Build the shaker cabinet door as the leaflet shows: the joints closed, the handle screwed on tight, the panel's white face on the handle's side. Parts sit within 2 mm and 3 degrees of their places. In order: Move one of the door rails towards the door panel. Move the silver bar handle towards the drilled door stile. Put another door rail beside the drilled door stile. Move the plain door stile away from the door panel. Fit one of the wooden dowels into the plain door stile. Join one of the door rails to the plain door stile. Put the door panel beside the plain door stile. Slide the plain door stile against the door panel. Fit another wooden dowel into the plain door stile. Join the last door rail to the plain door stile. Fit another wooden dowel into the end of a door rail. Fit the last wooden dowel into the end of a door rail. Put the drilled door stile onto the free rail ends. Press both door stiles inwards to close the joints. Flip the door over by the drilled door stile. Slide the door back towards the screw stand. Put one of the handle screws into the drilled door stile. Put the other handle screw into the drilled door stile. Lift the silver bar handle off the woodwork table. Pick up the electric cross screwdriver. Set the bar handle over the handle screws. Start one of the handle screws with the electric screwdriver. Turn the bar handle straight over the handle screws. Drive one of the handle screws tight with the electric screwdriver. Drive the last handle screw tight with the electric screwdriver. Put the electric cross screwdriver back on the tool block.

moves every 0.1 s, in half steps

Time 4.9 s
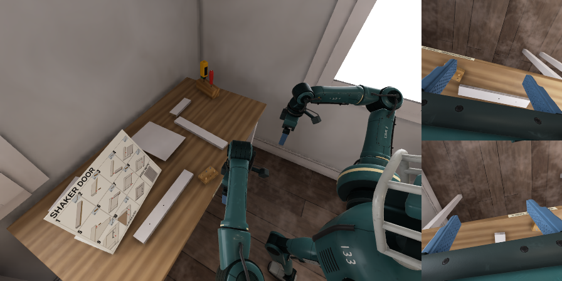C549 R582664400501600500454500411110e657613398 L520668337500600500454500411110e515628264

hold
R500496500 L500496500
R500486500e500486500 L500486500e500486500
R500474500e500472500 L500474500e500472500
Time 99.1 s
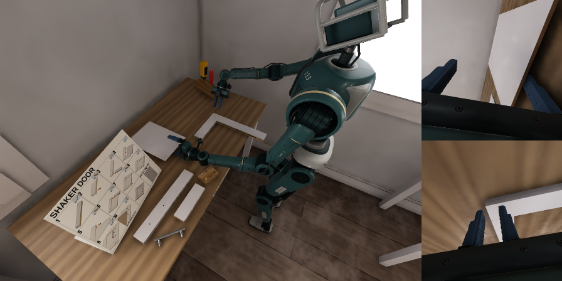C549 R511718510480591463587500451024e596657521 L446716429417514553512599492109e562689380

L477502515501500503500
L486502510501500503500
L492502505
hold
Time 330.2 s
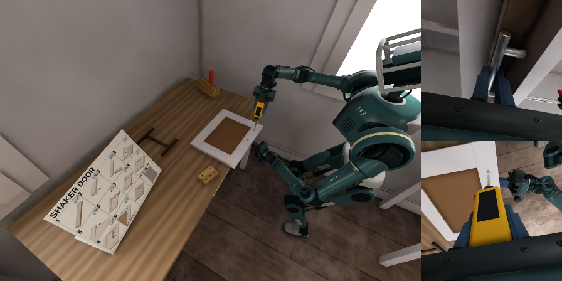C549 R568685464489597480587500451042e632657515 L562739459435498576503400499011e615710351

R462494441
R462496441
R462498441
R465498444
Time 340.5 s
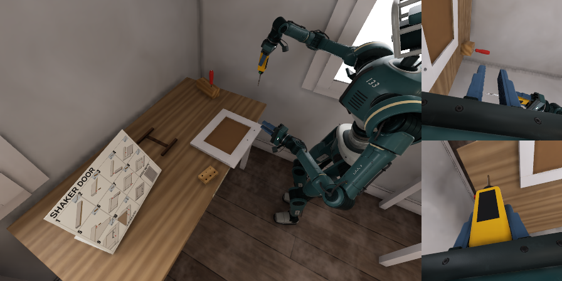C549 R572647527481597512447499415042e646622548 L570691446430497571503400499022e621677335

B543469555
B547467559
B547468560
B546468559
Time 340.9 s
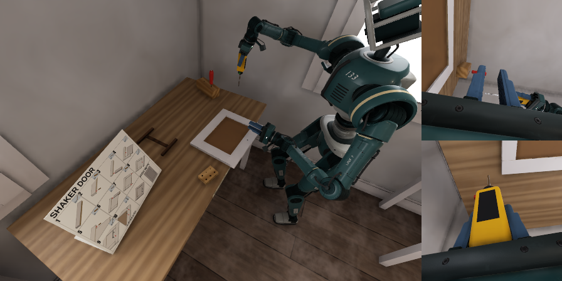C549 R539648525479598508462499408042e610622557 L551691445419497558503400500022e620676343

B543470555
B538473549
B532478540
B524483531
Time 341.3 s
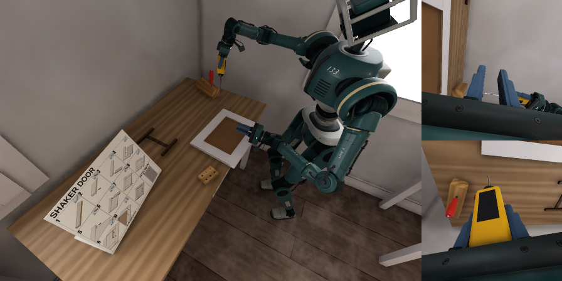C549 R512648518478598505476500403042e577622560 L535692440411497546503400500022e619676350

B515489520
hold
L503498499
hold
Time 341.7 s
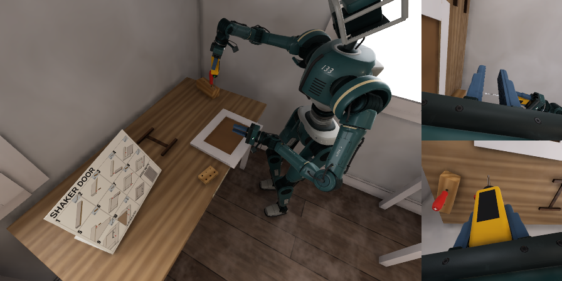C549 R506648515478597504479500402042e569622560 L532691439409497542503400500022e618677352

hold
hold
hold
hold
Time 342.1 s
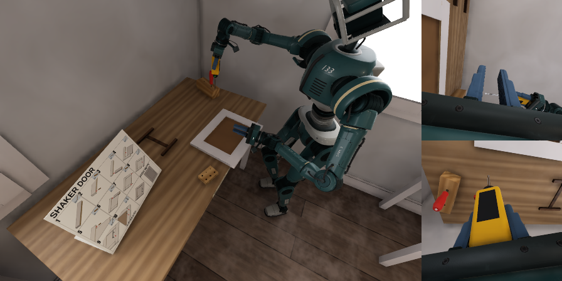C549 R506648515478597504479499402042e569622560 L532691439409497542503400500022e618676352

hold
R478512541500512500500
R457526580500524500500
R450534601500530500500
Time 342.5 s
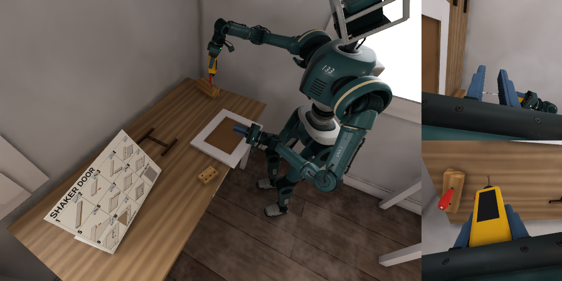C549 R500651526479598506469499405042e570622562 L532691439409497542503400500022e618676352

R449534603500532500500
R450532599502532501500
R448530598502530501500
R448532598502530501500
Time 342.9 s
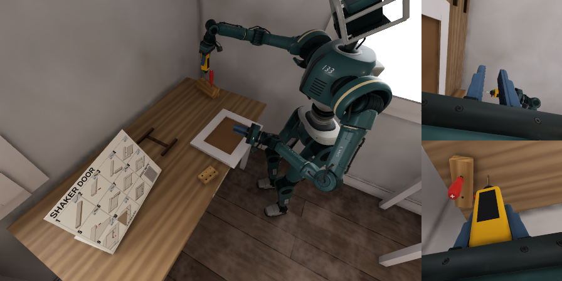C549 R489659547481598511448500414042e570624561 L532691439409497542503400500022e618676352

R450532599501530503500
R462530597501530503500
R478526594502528501500
R496522584502522501500e497492497
